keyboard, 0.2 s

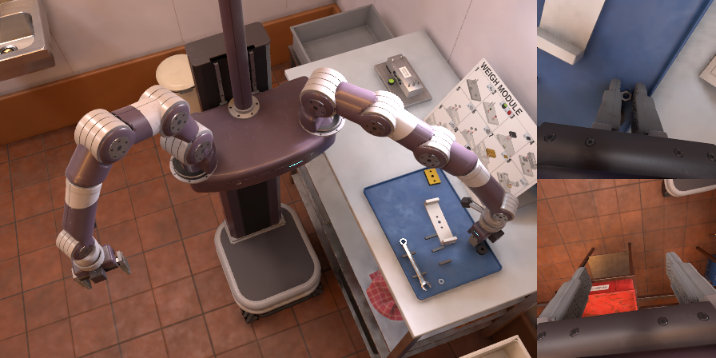R -471 1253 443, 0 100 0, 93 0 37, 94. L 584 1479 624, -1 100 0, 84 1 55, 18. Base. Camera 1496, -4 87 50, 100 4 0

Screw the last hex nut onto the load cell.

L> x18
